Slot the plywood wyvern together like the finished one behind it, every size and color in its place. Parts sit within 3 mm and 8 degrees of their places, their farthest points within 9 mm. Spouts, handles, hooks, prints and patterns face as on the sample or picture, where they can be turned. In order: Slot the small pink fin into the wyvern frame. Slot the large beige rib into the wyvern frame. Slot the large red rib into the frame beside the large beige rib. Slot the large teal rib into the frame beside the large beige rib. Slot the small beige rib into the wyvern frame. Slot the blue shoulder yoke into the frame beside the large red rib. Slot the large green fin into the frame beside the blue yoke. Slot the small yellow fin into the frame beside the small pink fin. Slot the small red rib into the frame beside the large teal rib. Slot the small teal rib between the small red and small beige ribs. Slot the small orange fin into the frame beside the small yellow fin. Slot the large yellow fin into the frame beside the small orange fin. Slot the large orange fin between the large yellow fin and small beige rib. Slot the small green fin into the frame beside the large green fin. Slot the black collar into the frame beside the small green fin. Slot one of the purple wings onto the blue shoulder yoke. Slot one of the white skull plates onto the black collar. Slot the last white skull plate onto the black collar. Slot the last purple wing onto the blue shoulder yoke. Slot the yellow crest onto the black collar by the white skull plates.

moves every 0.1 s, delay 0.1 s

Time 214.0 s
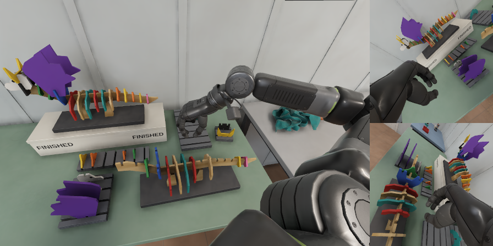C543 R507600350494600501402494518013t515532624i524560625m506561625r490540566l478539560e605558319 L391576280500600506501506400013t515467624i524440626m506440625r490460566l478461559e376570188 E460541

R500497541500519500500
R501497540500519500500
R501497540501520500500
R501497540501520500500
R500497541501519500500
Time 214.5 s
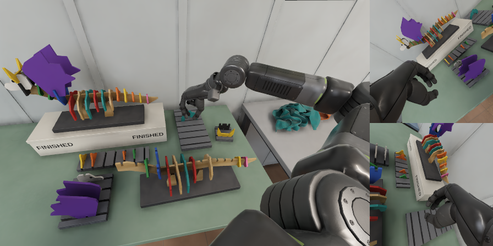C543 R507599372495600502414494551013t515532624i524560625m506561625r490540566l478539560e600555324 L391576280500600506501506400013t515467624i524440626m506440625r490460566l478461559e376570188 E460541

R500498541501519500500
R500498541501519499500e484488515
R501499541501519499500e483486515 Le500497498
R501501540501519500500
R501504539501520500500
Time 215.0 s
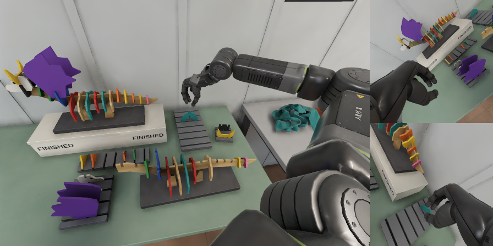C543 R508600394496600504437494577013t515532624i524560625m506561625r490540566l478539560e592550332 L391577280500600506501506400013t515467624i524440626m506440625r490460566l478461559e376570187 E460541

R500508538500519500500
R500514535500518500500
R501519531501518500500
R501526524501518500500e477498513
R500532517501518499500e478500512
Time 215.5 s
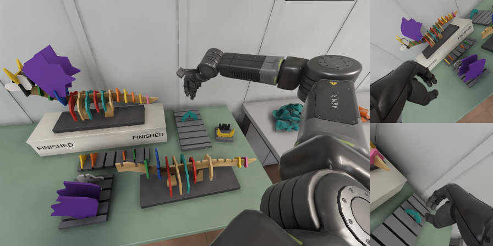C543 R508608412498600505466495594013t515532624i524560625m506561625r490540566l478539560e580547340 L391577280500600506501506400013t515467624i524440626m506440625r490460566l478461559e376570187 E460541

R500536509501514499500e480505511
R500540503501511500500e483509507
R501533500
R500523499
R500511499
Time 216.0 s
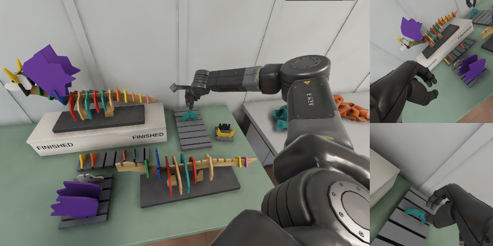C543 R508626415499600506482494598013t515532624i524560625m506561625r490540566l478539560e572550343 L391577280500600506501506400013t515467624i524440626m506440625r490460566l478461559e376570187 E460541

hold
hold
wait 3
R501498498
hold
hold
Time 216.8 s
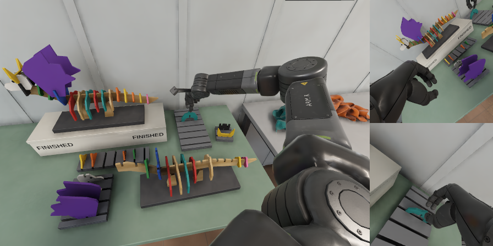C543 R508627415499600506481494598013t515532624i524560625m506561625r490540566l478539560e572551343 L391577280500600506501506400013t515467624i524440626m506440625r490460566l478461559e376570187 E460541

hold
R500504498500501500500
R500510498
R500513499
R500512499t500503500i500499501m500497500
R500508499t500505500i500497501m500495500
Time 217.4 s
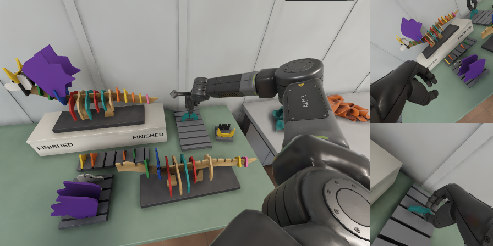C543 R508632415499600506482494598012t515533624i524560625m506560625r490540566l478539560e571553344 L391577280500600506501506400013t515467624i524440626m506440625r490460566l478461559e376570187 E460541

R500503499i500496500m500495500
R500499499500500500500t500505500i500494500m500495500
R500497498t500505500i500494500m500495500
R500493499t501500500i500494500m500499500
R500489499t501507497i499497498m500497498l501500499
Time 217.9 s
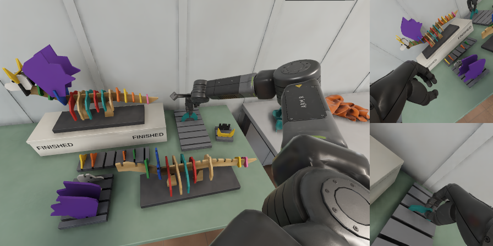C543 R508632414499600506482494598003t515536625i524554627m506555626r490540566l478539560e571553344 L391577280500600506501506400013t515467624i524440626m506440625r490460566l478461559e376570187 E460541

R500479499t502517494i498494497m499493496r500501498l501500498
R500469498500499500500t503526489i497491495m499490494r500500497l501500497e508488497
R500463495500493500500t503526489i497489495m499489494
R501461491500487500500i497487495m499488494r500500497l501500497
R502463484500483500500r500500497
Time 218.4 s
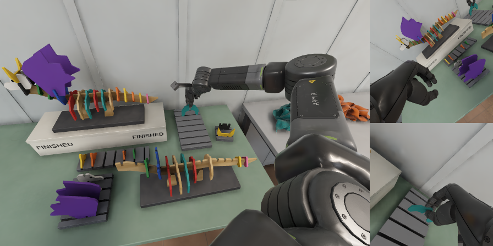C543 R508617413498600506473494596000t515539624i523555626m506554625r490540563l479539557e577548341 L391576279500600506501506400013t515467624i524440626m506440625r490460566l478461559e377569187 E460541

R502467476500482500500l500500498
R503473469499481500500i498487494r500500497l500500498
R503478465499481500500
R503483462500481500500m501489494r500501497l500501498
R504486461500481500500
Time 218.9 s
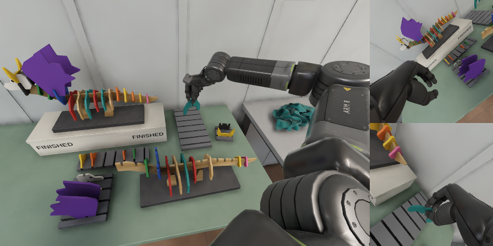C543 R510604397497600505443494582000t515539624i524554625m505554625r490540559l479540554e591550332 L391576279500600506501506400013t515467624i524440626m506440625r490460566l478461559e376569187 E460541

R504489460499481500500
R503490459499480500500t502524490r500501498l500501498
R503492459499481500500
R503492460500481500500
R503491460500481500500r500502499
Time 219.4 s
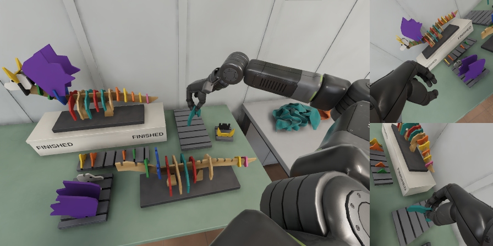C543 R512599376495600504418494557000t515539624i524554625m506554625r490541556l478541551e602556323 L391576280500600506501506400013t515467624i524440626m506440625r490460566l478461559e376569187 E460541

R504491460499481500500
R503491460499481500500
R503492460499481499500
R503492460499481499500e506511489
R503492460499481500500
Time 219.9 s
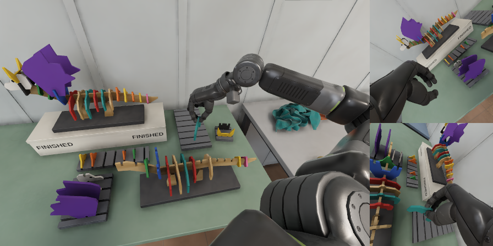C543 R514595355495600502404494526000t515539624i524554625m506554625r490543556l478541551e608561315 L391576280500600506501506400013t515467624i524440626m506440625r490460566l478461559e376570187 E460541

R503494460499481500500
R503498460499481500500
R503504463499482500500
R502511468499483500500
R502521477499484499500
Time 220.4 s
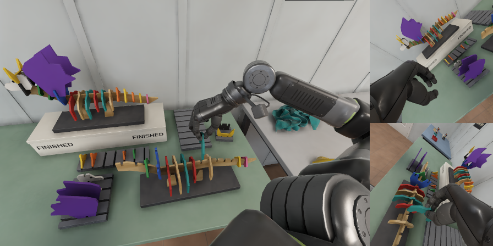C543 R516596336494600500400494493000t515539624i524554625m506554625r490543556l478541551e611565310 L391577280500600506501506400013t515467624i524440626m506440625r490460566l478461559e376570187 E460541

R501527487500486500500e501503497
R500527494500492500500e500503498
R499520498
R500511500
R500504500
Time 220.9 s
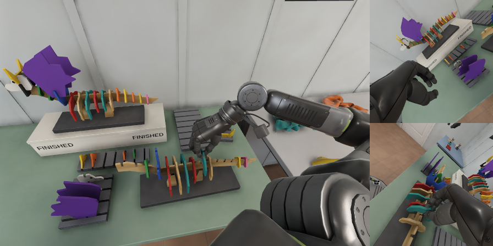C543 R516608332494600499402494480000t515539624i524554625m506554625r490543556l478541551e611567308 L391577280499600506501506400013t515467624i524440626m506440625r490460566l478461559e376570187 E460541

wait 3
R499499500
R499499501
hold
hold
R499500500
hold
hold
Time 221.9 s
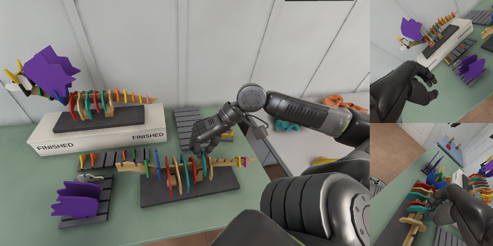C543 R516608332494600499402494480000t515539624i524554625m506554625r490543556l478541551e611566309 L391577280500600506501506400013t515467624i524440626m506440625r490460566l478461559e376570187 E460541

R499501500500501500500
R498502501501503501500
R498504501t503525489m499488494
R499505500
R500505500
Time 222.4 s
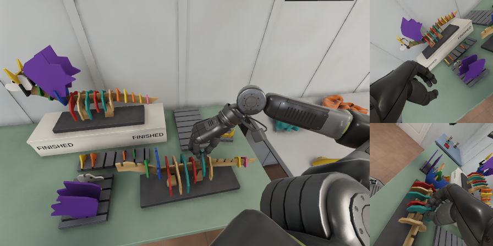C543 R515610333493600500402493483000t515539624i524554625m506554625r490543556l478541551e612567308 L391577280500600506501506400013t515467624i524440626m506440625r490460566l478461559e376570187 E460541

R500505500
R500505500
R500505500
R500506500
R499507500
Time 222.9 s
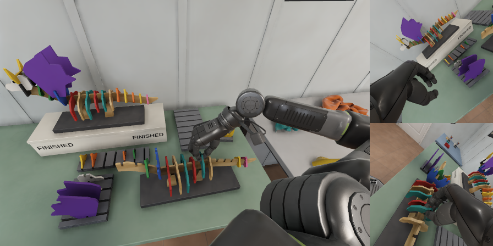C543 R515612333493600500402493483000t515539624i524554625m506554625r490543556l478541551e612566308 L391577280500600506501506400013t515467624i524440626m506440625r490460566l478461559e376570188 E460541

R499507500
R500507500
R500507500
R500507500
R500507500
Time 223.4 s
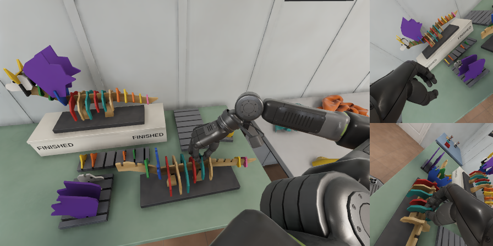C543 R515615333493600500402493483000t515539624i524553625m506554625r490543556l478541551e612566308 L391577280500600506501506400013t515467624i524440626m506440625r490460566l478461559e376570188 E460541

R500507500
R500507500
hold
hold
R500502501t502513496i498494498m500494497
R500499501t500499500i500499500m500499500
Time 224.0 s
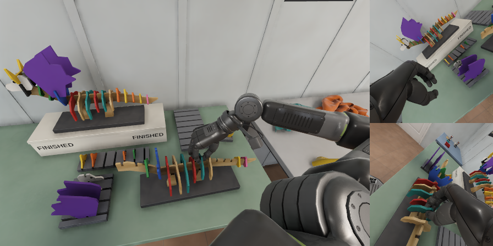C543 R515615333493600500402493483000t514539624i524554625m506554625r490543556l478541551e612566308 L391577280500600506501506400013t515467624i524440626m506440625r490460566l478461559e376570188 E460541

Ri500501500m500501500
R500499500t500499500i500501500m500502500
R500498500t500499499i500502499m500502499
R500496500t500498500i500503500m500503500
R499490499t500496500i500504500m500503500e499504500
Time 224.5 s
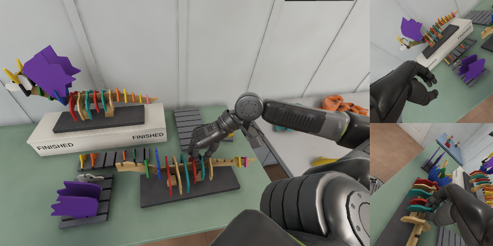C543 R515614333493600500402494483006t514536624i525556625m506557625r490543556l478541551e612566308 L391577280500600506501506400013t515467624i524440626m506440625r490460566l478461559e376570187 E460541

R499485499499499500500t500497500i500503500
R497483499499498499500i500502500m500502500r500500503l500500503
R495485499499498499500r500499504l500499503
R492491498499498500500i499501500r500498507l501498506
R491497498499498500500t501500500r500499504l500499504
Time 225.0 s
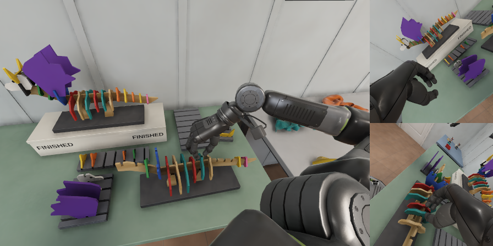C543 R514607332494600499402494480012t514533624i524560625m506560625r490542560l478540554e610565310 L391576280500600506501506400013t515467624i524440626m506440625r490460566l478461559e376570187 E460541

R493501499r499501504l500500503
R497504500r500500502l500500502
R501505500m501500500r500500502
R504505500
R503506500r500499501l501500501
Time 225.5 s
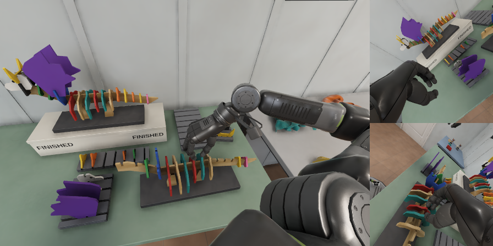C543 R513609332494600498402494479011t515534624i524560625m506560625r490541564l478540558e610564312 L391577280500600506501506400013t515467624i524440626m506440625r490460566l478461559e376570187 E460541

R501507500r500499501
hold
Rt499499501r500499501l500499501
R500506501r500500501
Rt499498501
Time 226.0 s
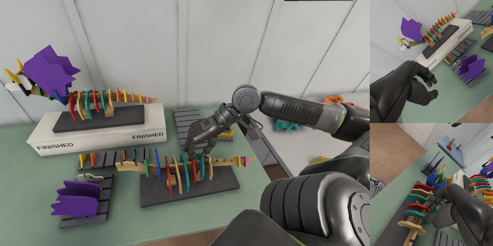C543 R513609332494600498402494479013t515533624i524560625m507560625r490540566l479539560e610564312 L391577280500600506501506400013t515467624i524440626m506440625r490460566l478461559e376570188 E460541

hold
Rt500499501
hold
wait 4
Rt500499500
R499504500
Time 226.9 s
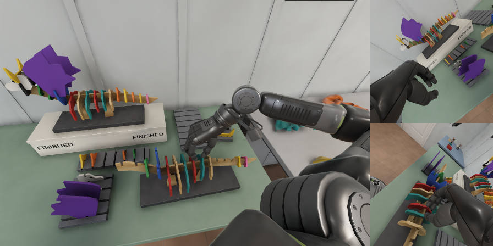C543 R513610332494600498402494479012t515533625i524560625m507560625r490540566l479539560e610564312 L391577280500600506501506400013t515467624i524440626m506440625r490460566l478461559e376570188 E460541

R498506500
R498508500t499499500
R498508500
R498507500t499498500
hold
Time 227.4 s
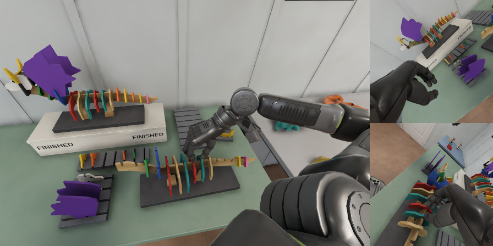C543 R512611332494600498402494479012t515533624i524560625m507560625r490540566l479539560e609563312 L391576280500600506501506400013t515467624i524440626m506440625r490460566l478461559e376570188 E460541

hold
hold
R500497500
R499488500
R497475501501500501500
R494468502t500501500
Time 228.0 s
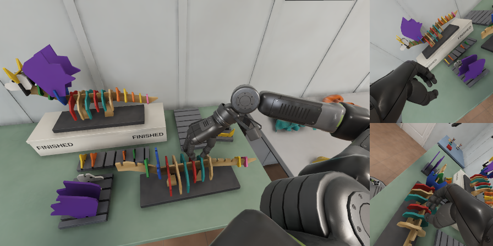C543 R512607332494600499402494479013t514532625i524560625m507560625r490540566l479539560e609563312 L391577280500600506501506400013t515467624i524440626m506440625r490460566l478461559e376570187 E460541

R485470504502500500500
R474479508502500500500
R463491512502500500500
R456500515502501500500
R451507516503501501500e461471536
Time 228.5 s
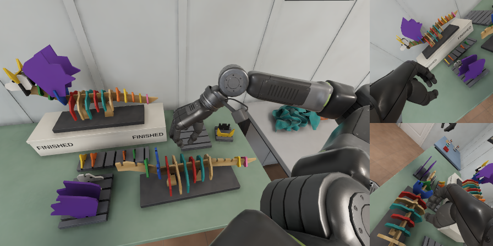C543 R498598337494600502402495479012t515533624i524560625m507560625r490540566l479539560e598553326 L391576280499600506501506400013t515467624i524440626m506440625r490460566l478461559e376570187 E460541

R449511517503500501500e456471534 Le501503502
R449513517503500501500e452473532
R449514517503501501500
R450513517504501501500
R450513517504501502500
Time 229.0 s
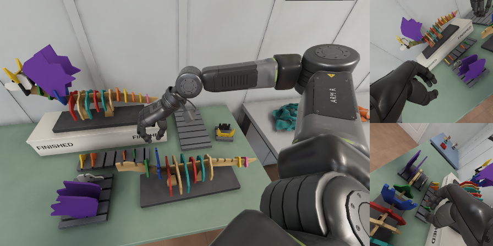C543 R471605346494600507402495480012t515533624i524560625m507560625r490540566l479539560e573541342 L391577280500600506501506400013t515467624i524440626m506440625r490460566l478461559e377570188 E460541

R451514516504501502500
R452517516e449498513
R456520515503500501500
R462524514504500501500
R470528511503501501500
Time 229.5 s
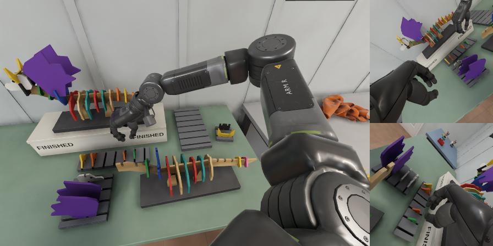C543 R447615354492599512402495480012t515533624i524560625m507560625r490540566l479539560e547542349 L391577280500600506501506400013t515467624i524440626m506440625r490460566l478461559e377570188 E460541

R478531508503501501500
R487536505e476516502
R495538502502500501500e483515501 Le500499499
R499531501
R500520501
